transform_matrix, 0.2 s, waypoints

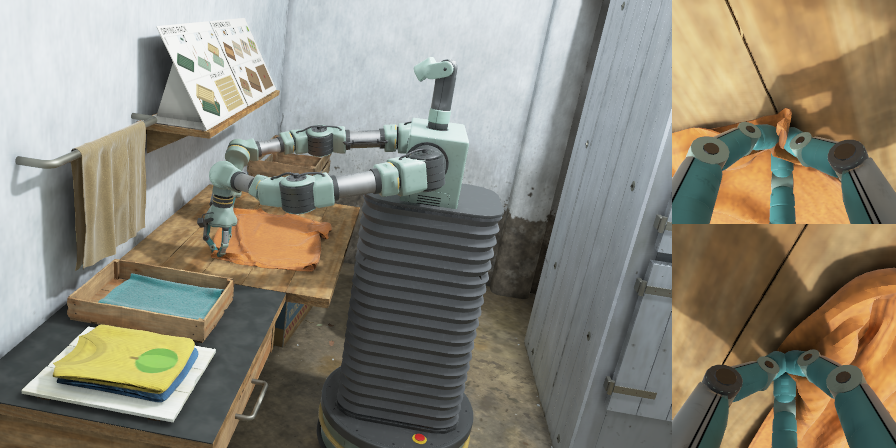R 702 -37 818, 20 5 -98, -98 -6 -20, 0, tips 0 -5 147, 5 4 148, -10 6 147. L 620 234 817, 4 0 -100, 99 16 4, 3, tips 0 5 147, 10 -7 146, -9 -7 147. Base. Camera 106 1920 1593, 9 -93 -35, -98 -14 11
right matrix: 0.069 -0.977 0.201 0.702 -0.997 -0.060 0.051 -0.037 -0.038 -0.204 -0.978 0.818; gripper: 0.000; thumb: 0.000 -0.005 0.147; index: 0.005 0.004 0.148; middle: -0.010 0.006 0.147
left matrix: -0.158 0.986 0.043 0.620 0.987 0.158 -0.001 0.234 -0.008 0.042 -0.999 0.817; gripper: 0.003; thumb: 0.000 0.005 0.147; index: 0.010 -0.007 0.146; middle: -0.009 -0.007 0.147
base: 0.000 0.000 0.000

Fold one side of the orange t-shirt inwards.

right matrix: 0.069 -0.975 0.212 0.703 -0.997 -0.060 0.052 -0.038 -0.038 -0.215 -0.976 0.818; gripper: 0.038; thumb: 0.000 0.024 0.127; index: -0.027 -0.016 0.116; middle: 0.022 -0.013 0.118
left matrix: -0.159 0.986 0.041 0.620 0.987 0.159 0.001 0.236 -0.006 0.041 -0.999 0.816; gripper: 0.033; thumb: 0.000 -0.022 0.127; index: -0.021 0.012 0.120; middle: 0.024 0.014 0.118
